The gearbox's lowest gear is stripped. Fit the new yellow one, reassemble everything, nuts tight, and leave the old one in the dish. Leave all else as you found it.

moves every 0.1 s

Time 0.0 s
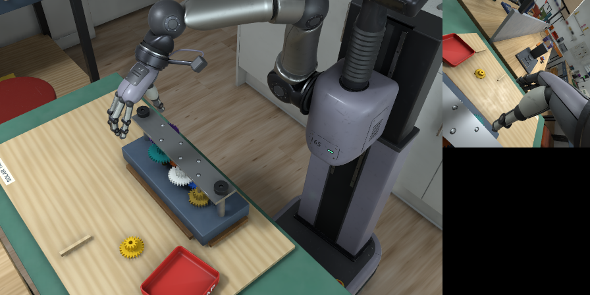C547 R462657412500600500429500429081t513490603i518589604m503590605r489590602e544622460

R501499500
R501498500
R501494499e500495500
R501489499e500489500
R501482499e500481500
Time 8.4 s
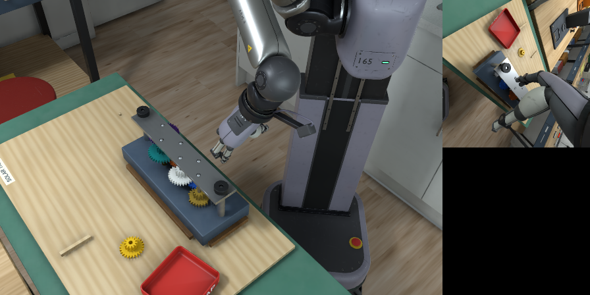C547 R511660400517584552417541461081t513489603i520589604m505590605r492534555e504587456

R483500482474515517500e470529509
R484495482473515514500e475527510
R487492484475513511500e479523509
R489491486478512508500e484519508
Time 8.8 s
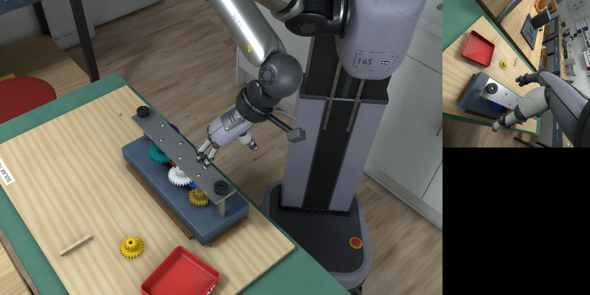C547 R505661393506597522405512470081t513489603i520589604m505590605r492534555e495596459

R491492489482509506500e488515506
R494494493487507504500e491511505
R497496496e495507503
R500498498497502501500
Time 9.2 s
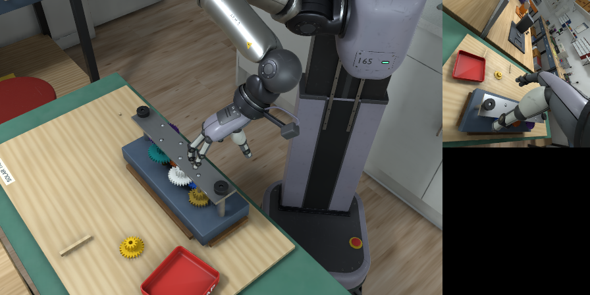C547 R501658389500600502402501479081t513489603i520589604m505590605r492534555e491601460

R501499500
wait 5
R502499500
hold
hold
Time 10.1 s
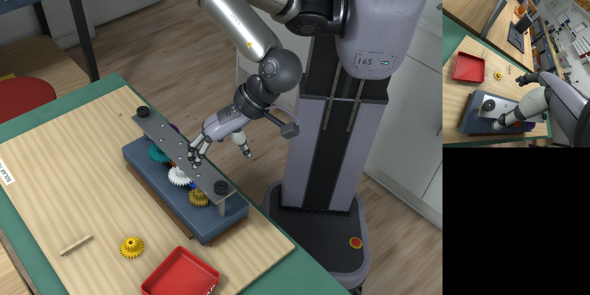C547 R501658389500600500402500480081t513489603i520589604m505590605r492534555e491601460

R502499500
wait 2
R501504501500509500500t500507501i500490501m500493500
R501510501500519500500t500512501i500485501m500488500
R502521501500530500500t500512501i500487500m500488500
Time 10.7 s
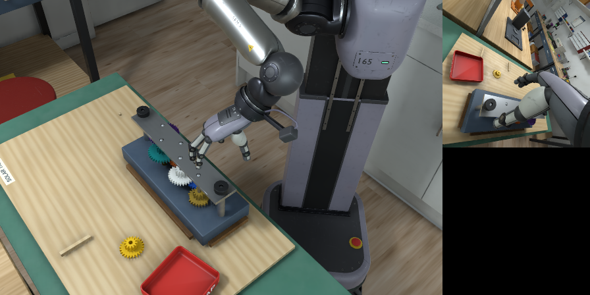C547 R501659389500600500401500489073t513496604i520579606m505583605r492534555e493600458

R502530500500536500500t500512500i500489500m500488500
R502536501500539500500t500512500i500495500m500488500e513507465
R501538501500539501500t500506500i500495500m500493500e511513466
R501536502500533501500t500505500i500496500m500495500
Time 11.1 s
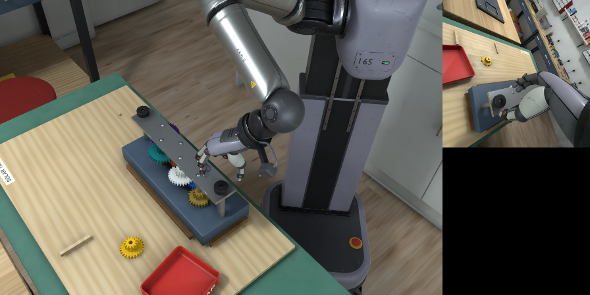C547 R501671389500600500406500534047t513509605i520570605m505569605r492534555e498601446

R501532501500525501500t500505500i500497500
R501521501499515500500t501521497i499490499m500490498r500500498
Rt500505500i500497500m500497500r501500500
Rt500496500i500501500m500501500r500500501
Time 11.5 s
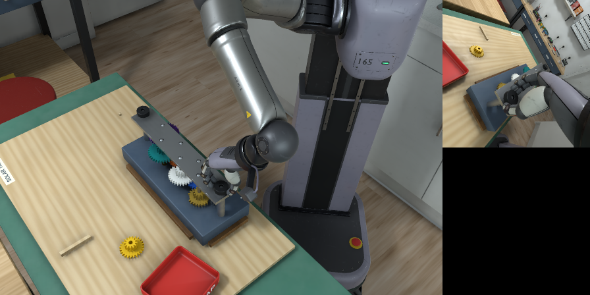C547 R501680389500600500416500555028t513522604i519562605m505562604r492534554e499605440

Rt499490501
R501499501t500494500
Rt500504500i500496500m500496500
Rt500506500
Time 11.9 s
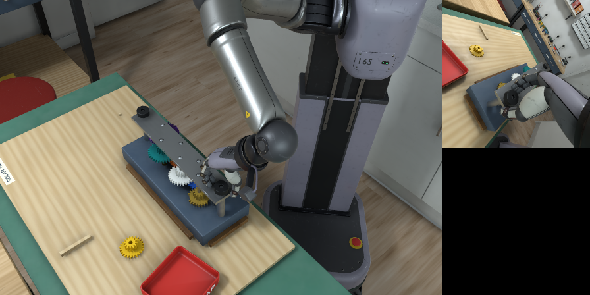C547 R501680389500600500416500555039t513514604i520565605m505565605r492534556e499605441

R501498501i500495500m500495500
Rt500505500i500495500m500495500
Rt500504500i500495500m500495500
Rt500504500i500495500m500495500
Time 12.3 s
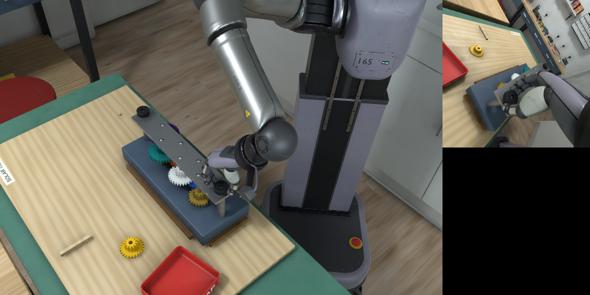C547 R501680389500600500416500555026t513520605i520559605m505559605r492534556e499605441

Rt500501500i500499500m500499500
Rt501508498i500496499m500497499r500500499
Rt501517495i499493498m500493497r500500497
Rt502521493i499490497m500490496
R501499500500499500500i499490497
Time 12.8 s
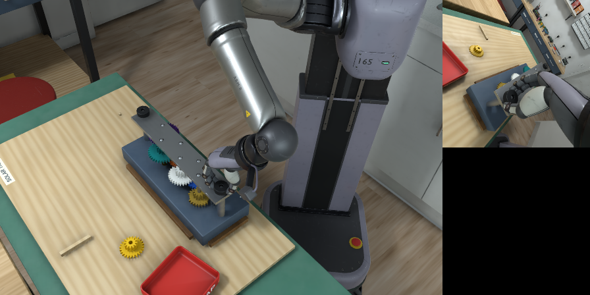C547 R501680389500600500416500555022t513523604i520558605m505557605r492534553e499605441

R501499500500493500500t502520494i498488497m500490497r500500498
R501499500500484500500r500500498
R501499500500466500500r500500498e489498518
R500499500500449500500
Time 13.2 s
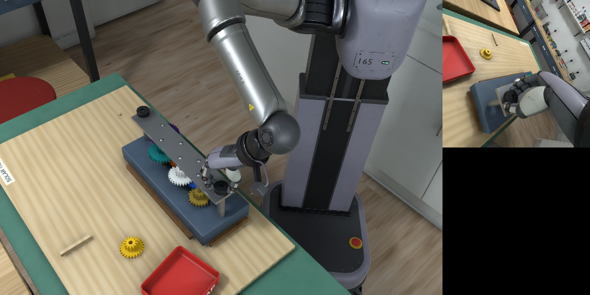C547 R501680389500600500405500531022t513522604i520557605m505557605r492534551e498604443

R500499500500438500500i499489497m499490496r500500498e474504542
R501499500500434500500
R501499500500433501500
R500499501500434501500t501522493r500501498e468540562
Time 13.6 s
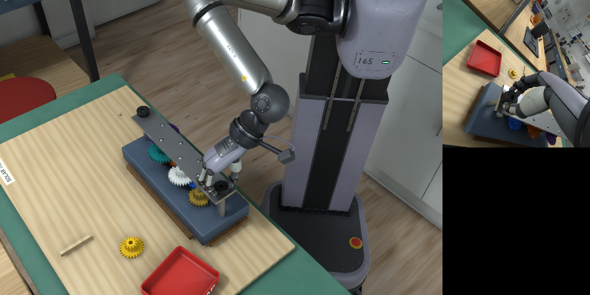C547 R501680389501600500411501454022t514522605i520557605m504556605r492534549e488607459

R501499501500444501500
R501499500500454500500e479559546
R502499500500462500500
R502500500500462500500t500521493r500501499e494590528
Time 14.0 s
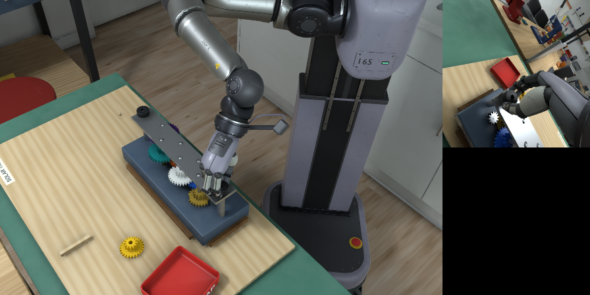C547 R501679389500600500445501416022t514522605i520557605m504556605r492535548e480626477

R502500500500453500500e501576525
R501500501500443500500e504541519
R500500501500437500500e501504512
R500500500500435500500
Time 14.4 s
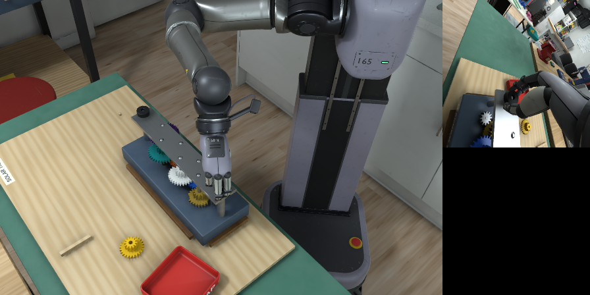C547 R501680389500600501516501401022t512523604i520557605m504557605r492536547e480644484

R501500500499434500500
R501500500500433500500
R501499500500432500500
R501499500500432500500
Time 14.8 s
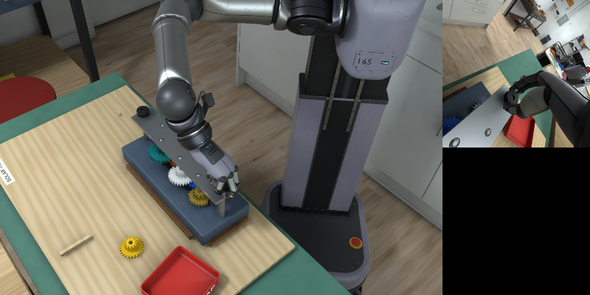C547 R501680389499600501582501443022t512523604i520557605m504557605r492536547e480630476

R501499500500432499500
R502499500500432499500
R502499499500431499500
R503499500500431499500
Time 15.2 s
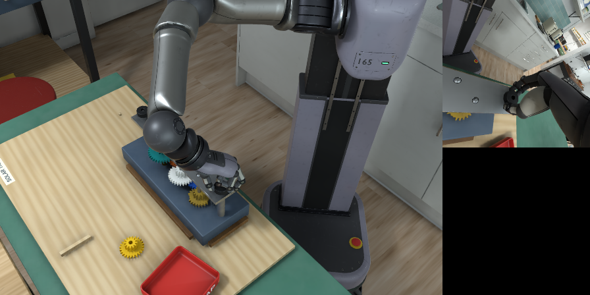C547 R501679389500600500598500522022t512523604i520557605m504557605r492536547e486618454

R503499500500432500500
R503499500500436500500
R502499500500455500500
R502499501500477500500
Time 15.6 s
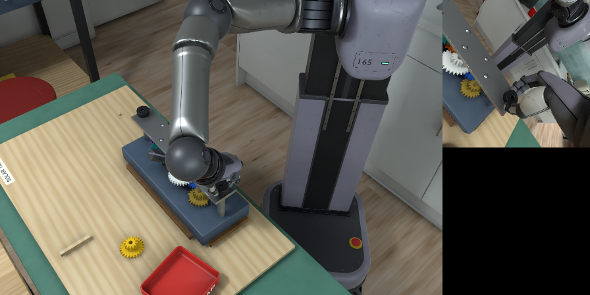C547 R501679389501600500562499578022t513522604i520557605m504556605r492536547e495617439

hold
hold
hold
R502499501500501501500t501516496i498491498m501494498
R501499501500504501500t500506499i499497499m500498499
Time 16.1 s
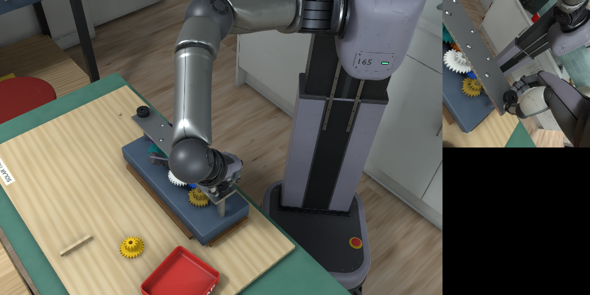C547 R501679389500600501559499580022t513522605i520557605m505556605r492536547e496616438

R501499501499509501500t500499500i500501500m500501500
R501499501499516500500t500498500i500502500m499502500
R501499501499533500500t500497500i500503500m500503500
R500499501500551500500t500497500i500504500m500504500e478506532
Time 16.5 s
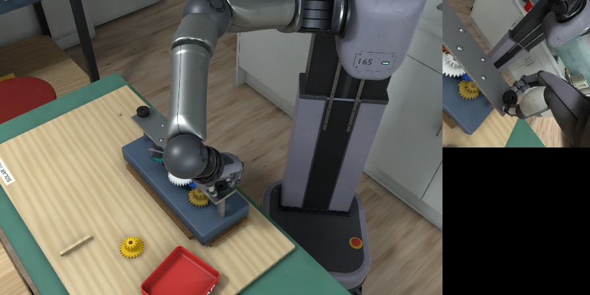C547 R501679389500600500569500572027t513519605i520559606m504558605r492536547e494617441

R500499501500563500500t500495500i500504500m500504500r500499504
R500499502500567500500t500497500m501503500r500498505
R501499502500568500500r500498506
R501499501500569500500r500499505
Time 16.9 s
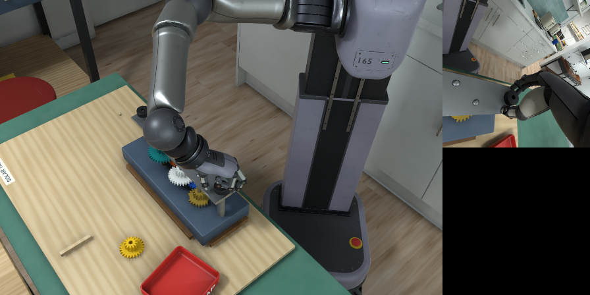C547 R501680389499600500600501496035t513515605i520563606m505563605r492534552e484619458

R501499501499568500500
R503499500499566499500
R504499499499565499500r500500501e494560546
R504499498499565499500e500554534
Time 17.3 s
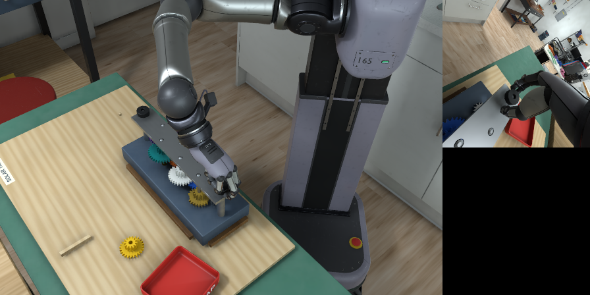C547 R501680390499600501566501425036t513515605i520563606m505563605r492534555e479634479

R501498498499566500500e502536524
R500498499499566500500
R500498499499567501500
R500498499499568501500
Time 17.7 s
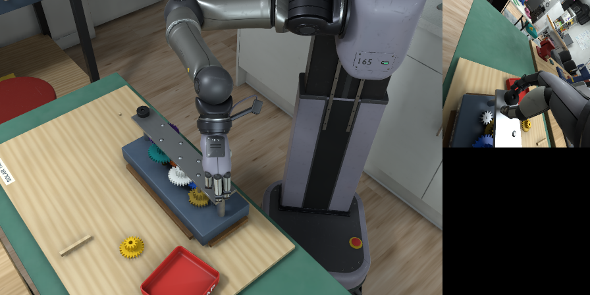C547 R501680390500600502493502400036t513515605i520563606m505563605r492534555e480641483

R500498498498569501500
R501499498498569501500e507435450
R501499499498569501500
R501499499499569501500
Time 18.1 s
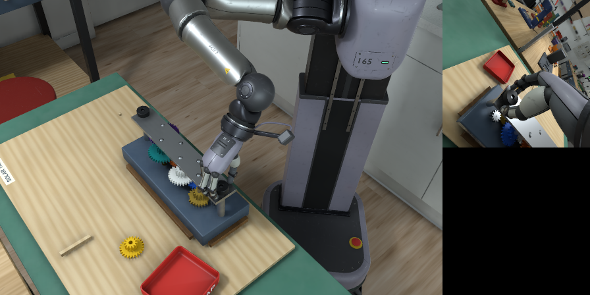C547 R501680390501600501421501438036t513515605i520563606m505563605r492534555e482622468

R501498499499569501500
R501498499499569501500
R502499500500568500500e527489451
R502500500500567500500e528491457
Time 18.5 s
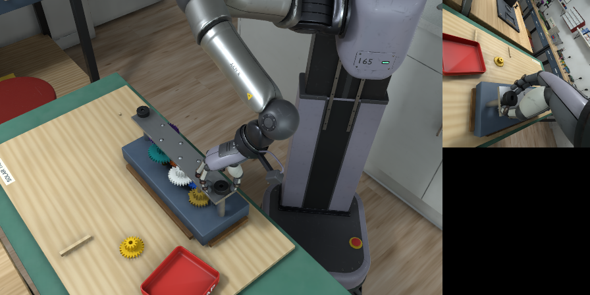C547 R501679389500600500402500517036t513515605i520563606m505563605r492534555e492610448

R502499500500551500500e524489470
R502498500500529501500
hold
hold
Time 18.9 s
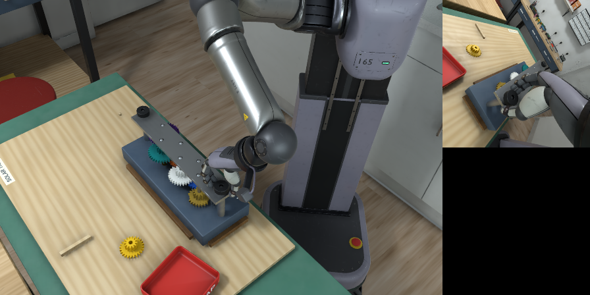C547 R501679389500600500419500559036t513515605i520563606m505563605r492534555e498607440

hold
R500500500500499500500t500503500i500498500m500499501
R500500500500498500500t500506500i500494500m500496501
Rm500495500
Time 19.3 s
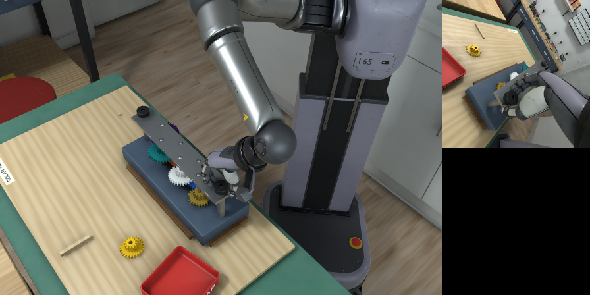C547 R501679389500600500419500559032t513517605i520561606m505562606r492534555e498607440

Rt500505500i500494500m500494500
Rt500505500i500494500m500494500
R501500501500498500500t500502499i500499499m500499499
R501500500500494500500t500507498i499497499m500497498r500500499
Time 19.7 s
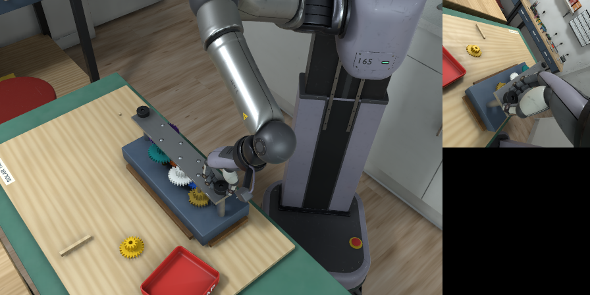C547 R501680389500600500418500558025t513520605i520556606m505558606r492534555e498607441

R501500500500486500500t501512497i499495499m500495498r500500497
R501499500500468500500t501514496i499494498m500494498e489499517
R501499501499449500500t500511497m500495498
R501499501499437500500t500509498i500496499m500496499r500500498
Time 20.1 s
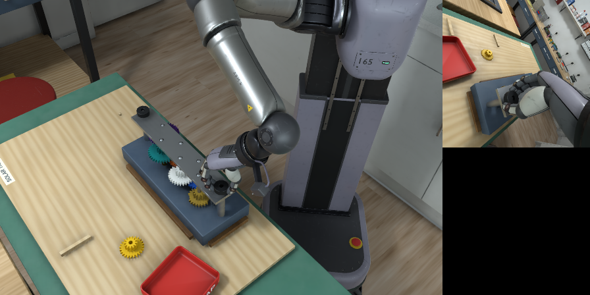C547 R501680389500600500404500527023t513521604i520556605m505557605r492534553e495607446

R501498501500433500500t500510498r500500498e471513551
R501498501500432501500t500512497i499495499m500496499r500500498
R500499501500432501500t500514496m500495498r500500498
R500499501500434500500r500500498
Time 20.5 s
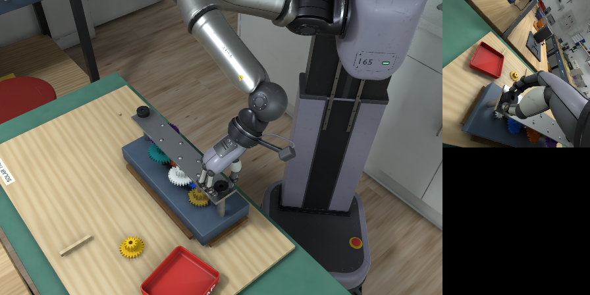C547 R501680389501600500410501457024t514520604i520556605m506557605r492534550e484614465

R502499500500435500500t498514497r500501498
R502500500500435500500t497513497r500501498e491584547
R501500500499433500500e500563533
R499499502499434500500
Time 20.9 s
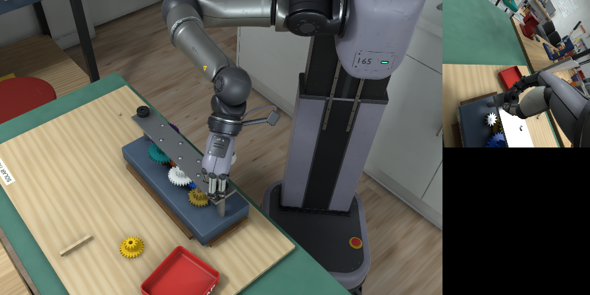C547 R502680389501600501478501402023t513522604i520557605m506558605r492535548e480640482

R499499501499434500500i500493498r500501499
R499499500499435500500
R499499500500435500500
R499499500500434500500
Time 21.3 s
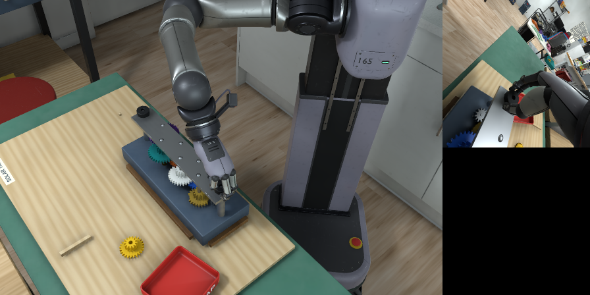C547 R501680389499600501554501416023t513522604i521557605m506558605r492536547e480637481

R499499500500433499500
R500499499500432499500
R500499499500431499500
R501499499500431499500t500510497m499492497r500501500
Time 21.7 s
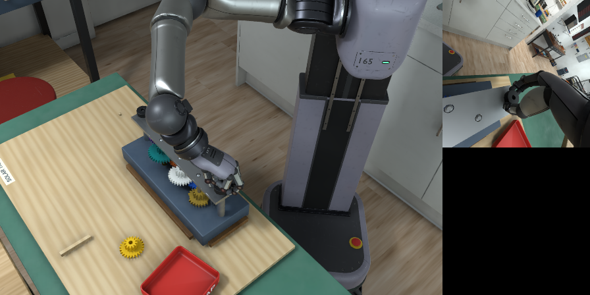C547 R501680390499600500596501472023t513523604i521557605m506559605r492536547e483620463

R502499499501431499500e526490439
R502499499501431500500
R502498499501431500500
R502498500501445500500
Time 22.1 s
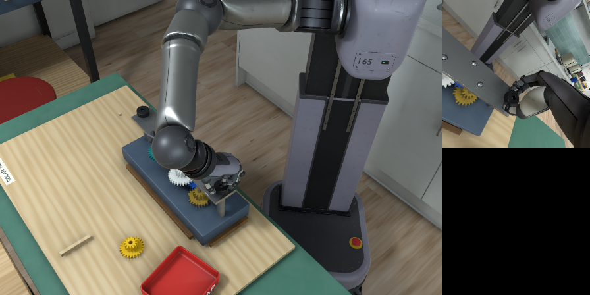C547 R501680389500600499580501561023t513522604i521557605m505558605r492537547e492618443

R502498500501468500500
Rt500512497m500494499
R501498500501497501500
hold
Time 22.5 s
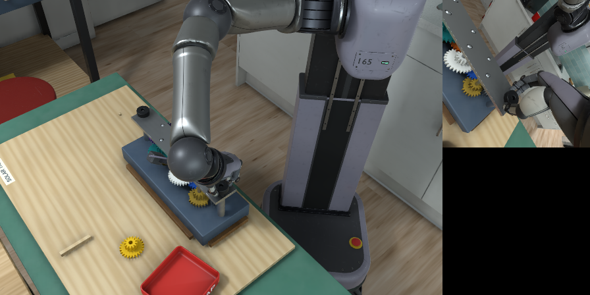C547 R501680389501600500560500580023t513522604i521557605m505558605r492537547e495617439

hold
Rt500511497
R501499500500501500500t500505499i499497499m500497499
R501499500500503500500t500499500i500501500m500501500
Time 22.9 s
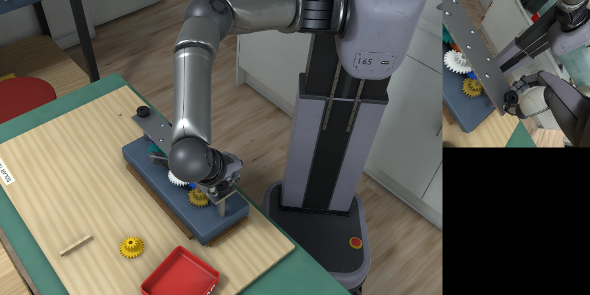C547 R501679389500600500560500580024t514521604i521557605m505558605r492537547e495617439

R501499500500508500500t500498500i500502500m500502500
R501499500500516501500t500497500i500503500m500503500
R501499501500533501500t500496500i500503500m500503500
R501499501500551501500i500503500m500503500
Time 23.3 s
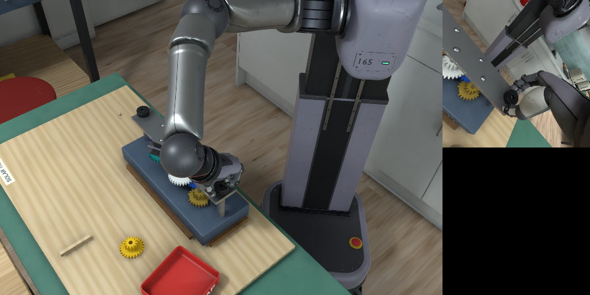C547 R501679389499600500579500561031t513518604i521561605m505562605r492537547e493617441

R501499502500563500500
R500499502499567499500r500499503e472510555
R501499502499568499500t499499500r500498505
R501499501500568500500i499501500r500498506
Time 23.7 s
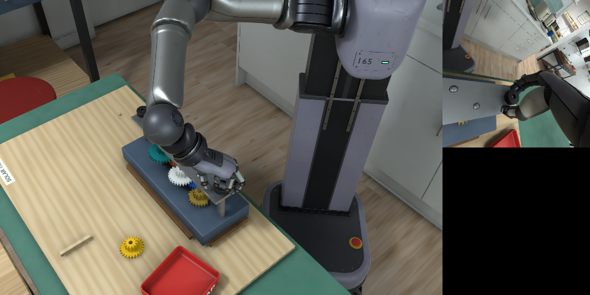C547 R500680389499600500599501485034t513516604i521562605m505563605r492535551e484619459

R502499501500567500500r500499505
R503499500500566499500
R504499499499565499500e493558548
R503499498498565499500e500554535
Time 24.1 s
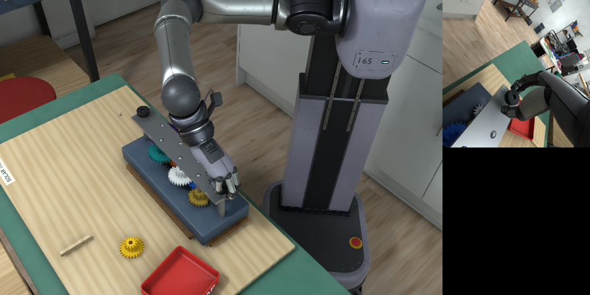C547 R501680390499600501566501425035t513516604i520563605m505563605r492534554e480633478

R501498499499566500500r500500501
R500497499499567500500
R500498499499567501500
R500498499499568501500
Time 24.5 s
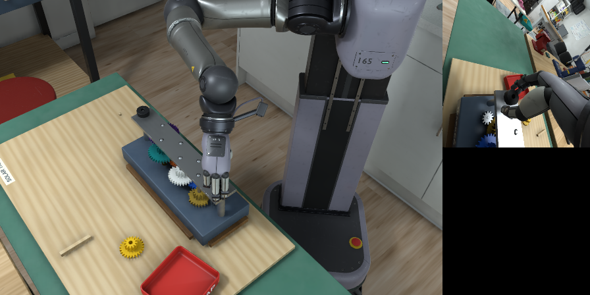C547 R501680390500600502482502402035t513516604i520563605m505563605r492534555e480641483

R500499499499568501500
R501499498498569501500
R501499498498569501500
R501498498498569501500
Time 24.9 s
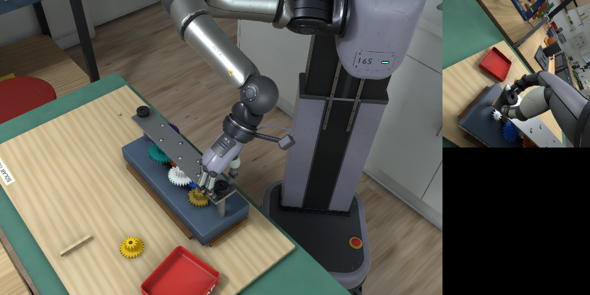C547 R501680389501600501415501447035t513516604i520563605m505563605r492534555e481622468

R501498499499569501500
R502499500500569501500
R502499500500569500500
R502499500500567500500e529488457
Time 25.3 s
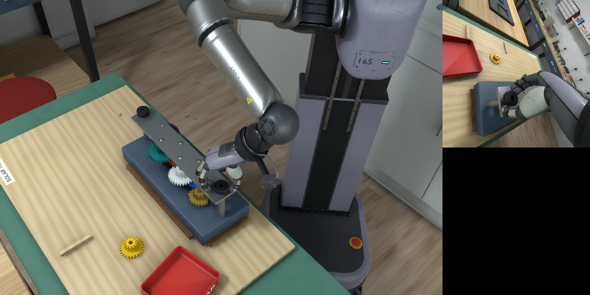C547 R501680389501600500404501528035t513516604i520563605m505563605r492534555e492610448

R502499500500551501500
R502499500500529501500
hold
hold
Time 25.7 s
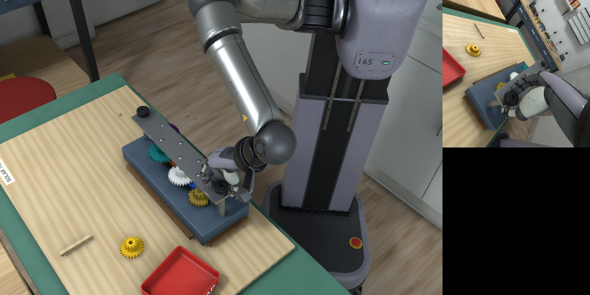C547 R501680389500600500420500560035t513516604i520563605m505563605r492534555e497609441

hold
R501498500500498500500t500501500i500499500m500498500e503493501
Rt500505500i500495500m500495500e504492501
R501498501500498500500m500495500
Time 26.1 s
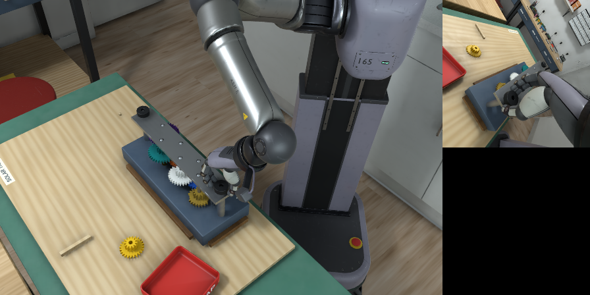C547 R501679389500600500419500558030t513518604i520560605m505560605r492534555e498607440

Rt500504500i500495500m500495500
R501499501t500504500i500496500m500495500
R501499500500499500500t500499500i500495500m500499500
R502499500500494500500t500502500i500499500m500498499e501495502
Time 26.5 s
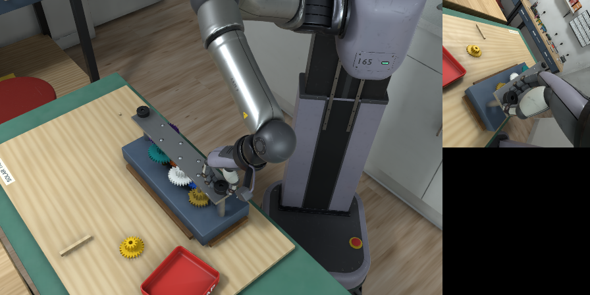C547 R501679389500600500418500557026t513519605i520557606m505558606r492534555e498607441

R502499500499485500500t500507498i500498499m500496498r500500499
R501500500499467500500t501513497i499496499m500494498r500500497
R501499501500450500500t501513497i499494498m500493498
R500499501500438501500i499493498e476502540
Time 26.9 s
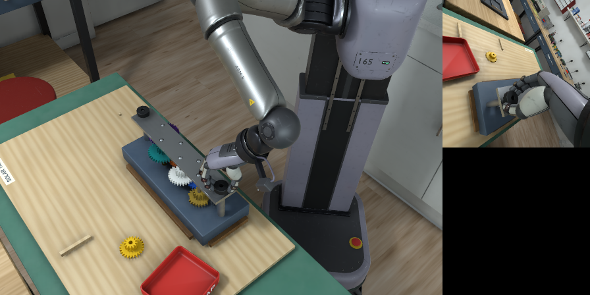C547 R501679389500600500402500518023t513521604i520557605m505557605r492534553e496604446

R501499501500433500500m500493498r500500498e469514550
R501499501500432500500t500513497i500495499r500500498e464531559
R500499501500432500500t499513497r500500498
R500499501500436501500
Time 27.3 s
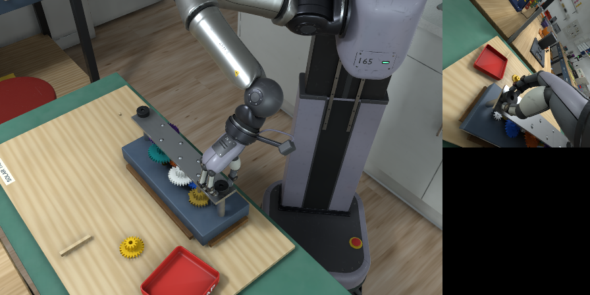C547 R501679389501600501414501448023t515520604i520556605m505556605r492534551e485612465

R502499501499439501500i499495499m500495498r500500498
R502500500499440500500e490593546
R502500500500438500500e499574533
R499500501500436500500t499512497m500493498r500501498e503537521
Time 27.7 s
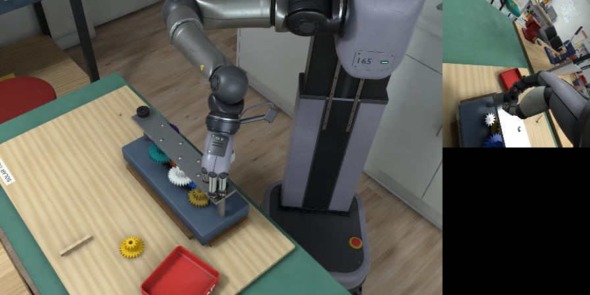C547 R501679389500600501482501402023t513521604i520557605m505558605r492534549e480640481

R500500501500435501500
R500500500500435500500
R499500501500435499500
R499500500500434499500e499453469
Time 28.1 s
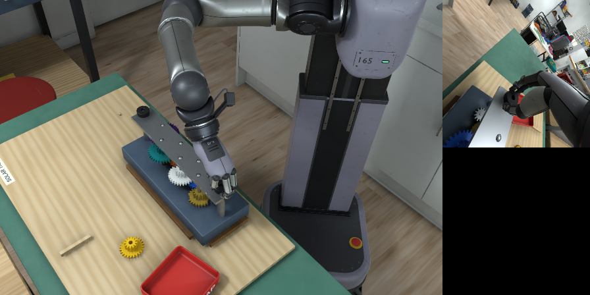C547 R501679389500600501558501418023t513522604i520557605m505558606r492535547e480638481

R499499500500433499500
R500499500499432499500
R501499499499432499500
R501499499500431499500
